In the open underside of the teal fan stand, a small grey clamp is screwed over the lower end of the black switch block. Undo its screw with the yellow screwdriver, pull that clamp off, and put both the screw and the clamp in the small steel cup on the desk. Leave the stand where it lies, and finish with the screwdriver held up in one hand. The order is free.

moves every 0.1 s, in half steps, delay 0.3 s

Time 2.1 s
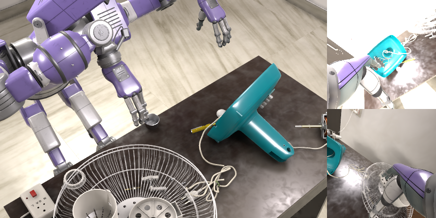C547 R474715452500600500561500421096t515488623i521606624m504606625r487607622e396683430 L535727545500600500439500579096t515512623i521394624m504394625r487393622e493729611

hold
Lm500502500
Li498500500m500519499r500511501
Li496500500m500544485r500542494
Li495500500m502556462r502564467
Li496500500m502543456r503553448
Lm502520467r503526454
Lr501504475
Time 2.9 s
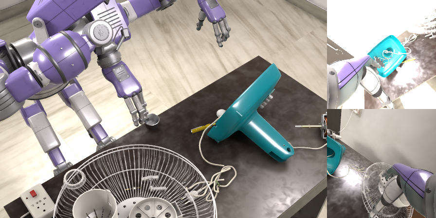C547 R474715452500600500561500421096t515488623i521606624m504606625r487607622e396683430 L535727545500600500439500579081t515512623i518394624m504437611r488435615e493729611

Lm500502493r500500492
Li500503501m500500495r500499496
L498504492501502497500t500494501i500511501r500500498
L496510482504502494500t500489502i500516500
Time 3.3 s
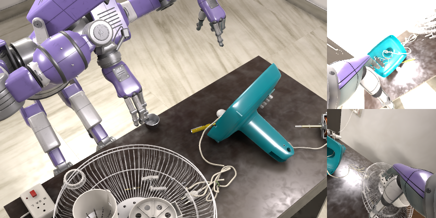C547 R474715452500600500561500421096t515488623i521606624m504606625r487607622e396683430 L535727545500600500439500579071t515512623i515395624m506457577r490460568e493729611

L489522463508504488500t500488501i500514496
L485534443512508479500t500489500i500512489
L480544423516512473500t500490494i501512484
L476552410518514467500t500489487i501511487
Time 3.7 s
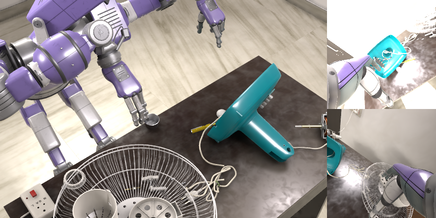C547 R474715452500600500561500421096t515488623i521606624m504606625r487607622e396683430 L535730541505600503440501580054t515503625i516411624m506457574r490460566e494729611

L474556406517514466500t501488483i501510493
L473558403519516465500t501490487i501509498
L474558402519516465500t501489493i500506500
L474560402519516465500t501490498i501505500
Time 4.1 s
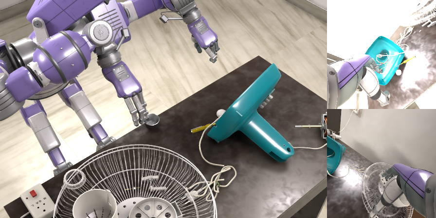C547 R474715452500600500561500421096t515488623i521606624m504606625r487607622e397683430 L530741521531594516449503586030t516486611i517426608m506457574r490460566e499724606

L475562404517514466500t501491499i500501500
L478562413516514468500t500496498i501506497m500500499r500500498e557470376
L484562428512512474500t499503500i500502500m500500501r500500499e543490388
L491564442509508482500t500499500m500500501e527504406
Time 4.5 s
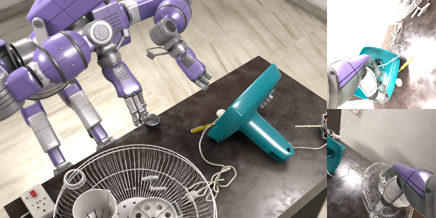C547 R474715452500600500561500421096t515488623i521606624m504606625r487607622e397683430 L526754501555580524459501591016t517475607i517432608m506457574r490460566e513713587

L499566461506504489500m500500501r500500501e516512431
L506566475502502495500t501496500e508520456
L509562485t500494498i501508497m500500499r500500499e505524478
L508558490t500499500i500500499m500499500r500499500e503524483
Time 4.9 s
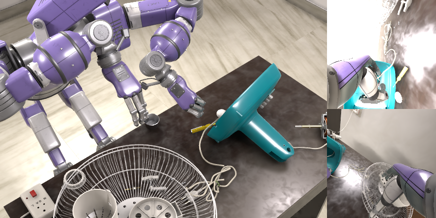C547 R473715452500600500561500421096t515488623i521606624m504606625r487607622e397683430 L525766491565571526464500593014t517474607i517434608m506457574r490460565e520713566

L507544492i500499500r500500501
L504528494m500500501r500500501
L502514499
L500506500
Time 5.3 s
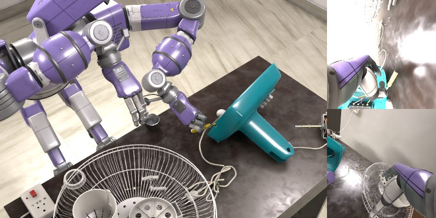C547 R474716452500600500561500421096t515488623i521606624m504606625r487607622e396683430 L526778488566571525464500593011t517472606i518435607m506456574r490460566e520717561

hold
L500500500
hold
L500504500
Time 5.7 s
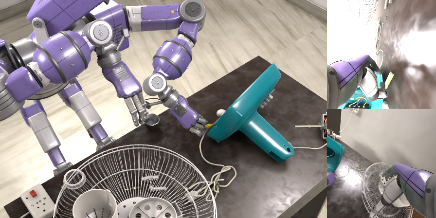C547 R474715452500600500561500421096t515488623i521606624m504606625r487607622e396683430 L526780488566571525464500593012t517472606i518434608m506457575r490460566e521718560

L500512500499502503500
L500518500499502507500
L501520502497500508500
L498516501e501498502
Le501494497
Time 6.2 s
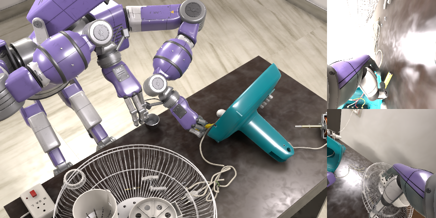C547 R474715452500600500561500421096t515488623i521606624m504606625r487607622e396683430 L526782488564573524465500594012t517472606i518434608m506457575r490460566e520718561

L500500500
hold
hold
L500502500
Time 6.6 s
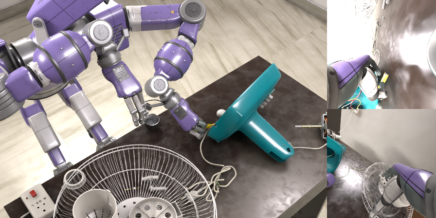C547 R474715452500600500561500421096t515488623i521606624m504606625r487607622e396683430 L526784488563574524465500594012t517472606i518434608m506457575r490460566e520718561

L500506500
L500510500
L499510498
L499510498
L500512500501500502500
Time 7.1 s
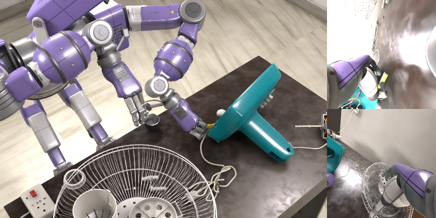C547 R474716452500600500561500421096t515488623i521606624m504606625r487607622e396683430 L526785488563574524465500594012t517472606i518434608m506457575r490460566e520718561

L500512500e501494493
L500500500500500500500e500500500
hold
hold
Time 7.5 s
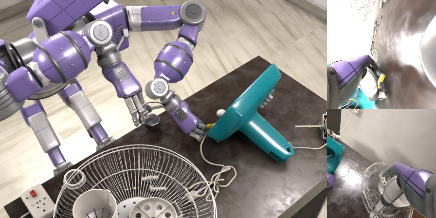C547 R473715452500600500561500421096t515488623i521606624m504606625r487607622e396683430 L526786488563574524465500594012t517472606i517434607m506457575r490460566e521718560

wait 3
Lt501498500i500501500
Lt500495500i500505500
hold
Li500505500
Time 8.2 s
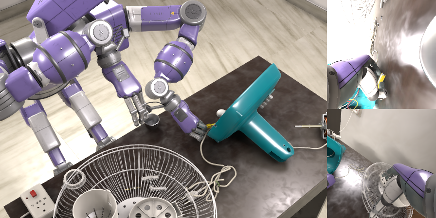C547 R473715452500600500561500421096t515488623i521606624m504606625r487607622e396683430 L526786488563574524465500594012t517472606i518434608m506457575r490460566e521719560

Li500505500
Lt500499500i500505500
Lt501498500i501505500
Lt500497500i500503500
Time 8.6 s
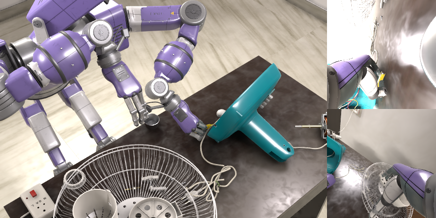C547 R473715452500600500561500421096t515488623i521606624m504606625r487607622e396683430 L526786488563574524465500594004t517467606i518439608m506457574r490460566e521719560

Lt500499499i500502499m500500499
Lt501496498i501505498m500500497r500500497
L501502502t501494496i501507496
Lt501495497i501506497m500500497r500500497
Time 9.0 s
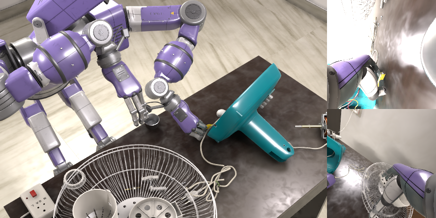C547 R473715452500600500561500421096t515488623i521606624m504606625r487607622e396683430 L526786488563574524465500594002t517467607i518442608m506457574r490460566e521719560

Lt500494497i501507497m500500497r500500497
Lt500496498i501505498m500500497r500500497
Lt500495498m500500497r500500497
Li501506497m500500497r500500497
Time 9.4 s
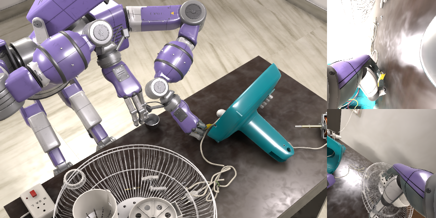C547 R473715452500600500561500421096t515488623i521606624m504606625r487607622e396683430 L526786488563574524465500594002t518466606i518442608m506457570r490460562e521719560

Ri499500500m500496500 Lm500500497
Ri497500500m500476497r500484501 Lm500500497r500499497
Ri496500500m501449480r500456492 Lm500500497
Ri495500500m502444456r502437465
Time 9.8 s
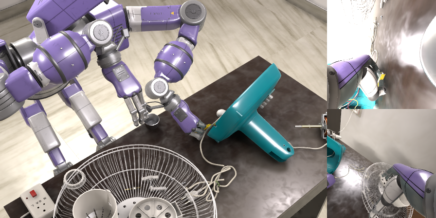C547 R473715452500600500561500421096t515488623i521606624m504606625r487607622e396683430 L526786488563574524465500594002t517466606i518442608m506457567r490460559e521719560

Rm502464456r503451448 Lm500499498r500499499
Rm501486472r503476456
hold
Rm500499495r500499493 Lm500499499r500499499
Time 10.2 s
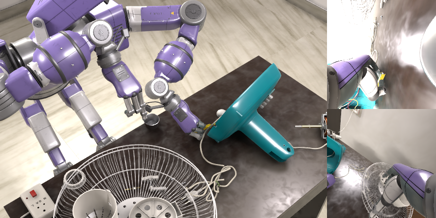C547 R473715452500600500561500421073t515488623i515605624m506545582r490541581e396683430 L526786488563574524465500594002t517466606i518442608m506456563r490458557e521719560

Ri500498501r500501496
Rt500506502i500488502 L500498500t501494497i502507497
Rt500511502i500483499r500501498 L500492500
Rt500511501 L500480500i501506497
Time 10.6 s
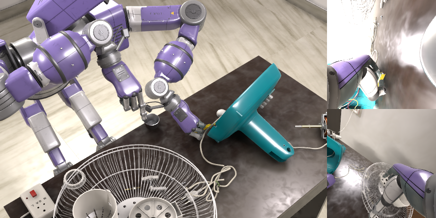C547 R473715452500600500561500421072t515488623i515605624m506544575r490540567e396683430 L526786488563574524465500594003t517466606i518442608m506455562r490457556e521719560

Rt500511500i500490491 L500464500498500501500t500496499i500504498m500500501
Rt500508496i501490484 L500446500496500502500t500497499m500501502r500500502
Rt500510491i501489486 L501432497494500501500m500501503r500501502
Rt500512483i501490491 L498424496487504500500r500501502
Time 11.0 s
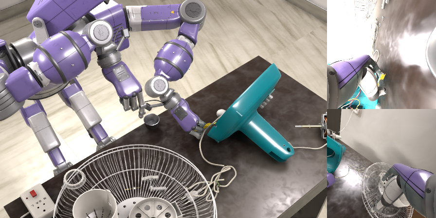C547 R474716452500600500561500421051t515500625i515587622m506544575r490540566e396683430 L526782488563574523465500594003t518466606i519443608m506455562r490457556e520717562

Rt500510485i501490497 L498424496478506499500m500500502r500501502
R501500502499498498500t501511490i501494499 L498426496470506501500
R503500501499494494500t501511496i500495500 L498434496466508503500m500500501
R506498499498490490500t501509499i500499500 L500442496464510503500
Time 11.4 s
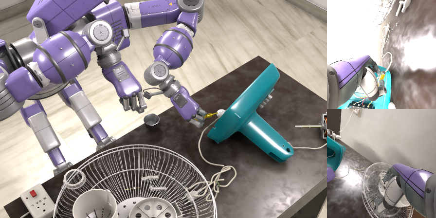C547 R474716452500600500561500421029t516514610i517573608m506544575r490540566e396683430 L526767487563577514467510594002t517466606i519443608m506456565r490458558e519713570

R511498499498484486500t500503499i501493498m500500498r500500499 L502444495463512502500
R515498500497480479500t500497500i500498500m500500499r499500500 L503450497463512502500
R518500501495476476500t500501500r499500500 L503452497462512504500
R518500501496472473500t501503500m500500501r500500501 L503452497462514504500t500496498
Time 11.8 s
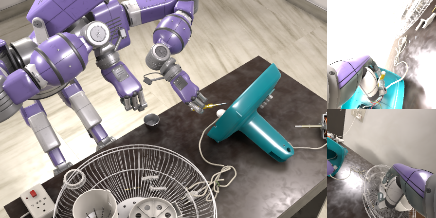C547 R475715452507600499567494426017t517525606i517568607m506544574r490540566e394684428 L526753485561578489473533590002t517466606i519443608m506456566r490458559e514714584

R518498501495472471500r501500500 L505454496464514503500t500497498
R518498501495472471500t500506498i501493497m500500499r501500499 L505454496466516503500t500496498
R520500500496474473500t500501500i500500499m500500501r500500499 L507456497465518501500t500497499
R520500500496472473500i500501500m500500501r499500500 L507456497465520501500
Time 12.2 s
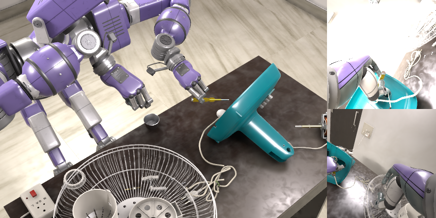C547 R480715452526596499577478440015t517526606i517567608m506544574r490540566e388691423 L526743483557573463480556580002t517466606i519443608m506456566r490458559e508718595

R519500498495472471500m500500501r500500501 L505458496467522500500t501496498i501505498m500500499r500499499
R519500498495472471500 L501458493470526496500t501495497i501506497m500499498r500499498e482510524
R519500498496474473500 L497462493475530494500t501494497
R520500500496472473500 L490468493481532493500t500495498m500499498r500499498
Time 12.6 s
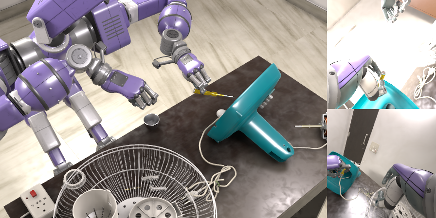C547 R485714452547588503581458460013t517527606i517567607m506544575r490540566e382700419 L527732481548559435492576564002t517466606i519443608m506456566r490458558e503722603

R520502500496472473500 L485474491487532491500t500494498
R519502498496474473500 L480480490492534488500t500495498
R521500497496474473500 L477484489497534488500i500505498
R521500497496474473500 L474486488502534486500t501497498i500504498m500501501r500501501
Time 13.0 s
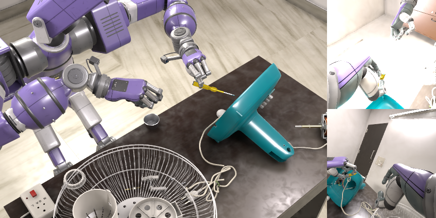C547 R490714453562578512578441478014t517527606i517567607m506544574r490540566e378710417 L524725479534548419511583554003t517466607i519443608m506455564r490457556e501726604

R521502497496474473500 L474486488506534484500m500501502r500501502
R521502497495472471500 L477486489509532481500
R522500499495472471500 L480486490512530479500m500500502
R523500498498472472500 L482488491516526477500t500497499r500501501
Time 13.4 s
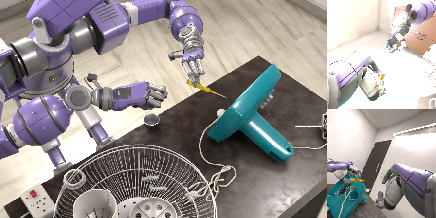C547 R494713453571567521569428493014t517527606i517567607m506544574r490540566e376717416 L519722476520547414531580551002t518466606i518443608m506456564r490457557e503732600

R524500500496472473500 L484490490519524478500
R528500503495472471500e534474506 L485490491520522477500
R530500508495472471500 L486488493521520475500e509396481
R534502517497474475500 L485490491522518477500e504398476
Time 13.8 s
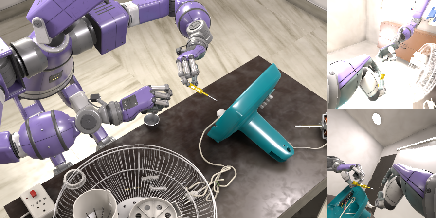C547 R499713453578552535553416508014t517527606i517567607m506544574r490540566e378714416 L514720474511554417553568551002t518467607i518443608m506456566r490458559e508722596

R536500521496478478500 L488490492519516478500e501414473
R532504521499482483500 L490496493515512484500e499442478
R521502517499488487500 L494496496511508490500e499462483
R512502512498492492500 L497498497506506495500
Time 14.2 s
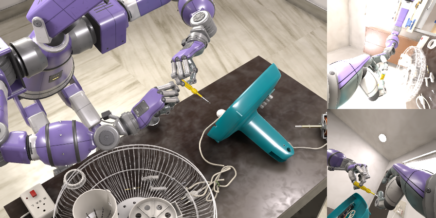C547 R507713457579538549532407520014t517527606i517567607m506544574r490540566e389714419 L511718473510565425572548551002t518467607i518443608m506456566r490459559e509702591

hold
hold
hold
R507502506503500501500
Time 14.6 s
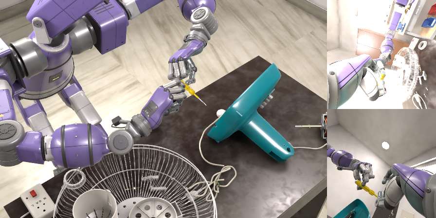C547 R510713459578534553526406522014t517527606i517567607m506544574r490540566e395715421 L511718472510568427575543550002t518467607i518443608m506456566r490459559e509697589

R517508512503500503500
R527512521503500503500
R533516524503500503500
R532516527503500503500
R531514523503500503500
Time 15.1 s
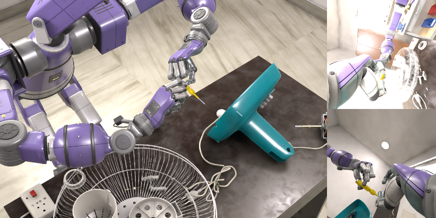C547 R512714461577534553527406521014t517527606i517567607m506544574r490540566e398716422 L511718472510568427575543550002t518467607i518443608m506456566r490459559e509697589

R521510517
R513508509
hold
hold
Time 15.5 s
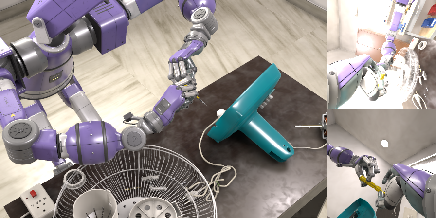C547 R519717466576534555529406518014t517527606i517567607m506544574r490540566e405719425 L511718472510568427575543550002t518467607i518443608m506456566r490459559e509697589

hold
Rt500505500i500496500
hold
Ri500495500
Ri500495500
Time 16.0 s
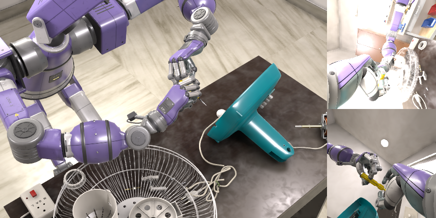C547 R520718467576534555529406518013t517527606i517567607m506544574r490540566e405719426 L511718472510567427575543550002t518467607i518443608m506456566r490459559e509697589

Rt500501500
Rt500501500i500495500
Rt500502500i500495500
Rt500503500i500495500
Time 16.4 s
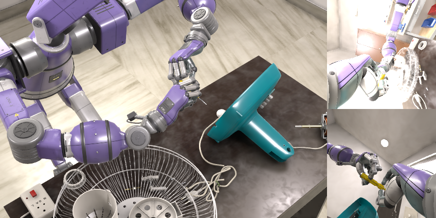C547 R520718466576534555529406518005t517532606i518561608m506543574r490540566e405719426 L511718472510567427575543550002t518467607i518443608m506456566r490459559e509697589

Rt500500499i500499500
Rt501502498i501498498m500500499r500500499
Rt501504497i501496496m500500497r500500497
Rt501506497i501495496
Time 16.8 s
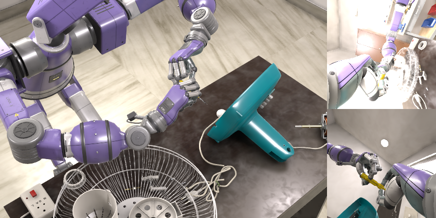C547 R520718466576534555529406518003t517533607i518558609m506543574r490540566e405719426 L511718472510567427575543550002t518467607i518443608m506456566r490459559e509697589

Ri501495497m500500497r500500497
Rt500505498i501494498m500500497r500500497
Rm500500497r500500497
Rm500500497r500500497
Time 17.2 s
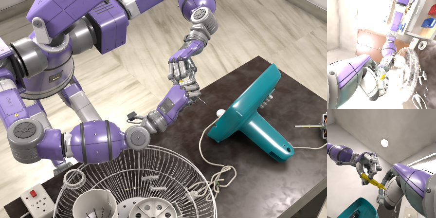C547 R520718466576534555529406518002t518534605i519557607m506543571r490540563e405719426 L511718472510567427575543550002t518467607i518443608m506456566r490459559e509697589

hold
Rm500500497r500501497
hold
Lt499498499i500502499
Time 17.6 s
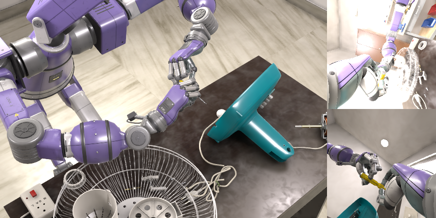C547 R520718466576534555529406518001t517534606i519557608m506544568r490540560e405719426 L511718472510567427575543550002t518467607i518443608m506456566r490459559e509697589

Rm500500497r500501498 Lt501500500i500501500
Lt500501500i500499500
Lt500502500i500498500
Rt501505498m500501499r499501499 Lt500503500i500497500
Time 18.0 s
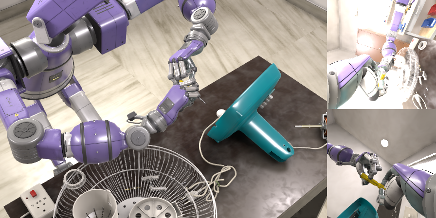C547 R520718466576534555529406518001t517534606i519557608m506544566r490541558e405719426 L511718472510567427575543550003t517467607i518443608m506456566r490459559e509697589

Lt500503500i500497500
Lt500508501i499491499m500501503r500501503
Lt499509501i498489499m500501505r500501505
Lt499506500m500500506r500501506
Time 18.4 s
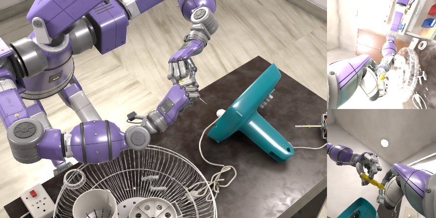C547 R520718466576534555529406518002t517534606i519557608m506544563r490543556e405719426 L511718472510567427575543550006t518469607i518440609m506456566r490459559e509697589

Lt499502499i499496500m500500505
hold
Lr500500501
Lm500500501r500500501
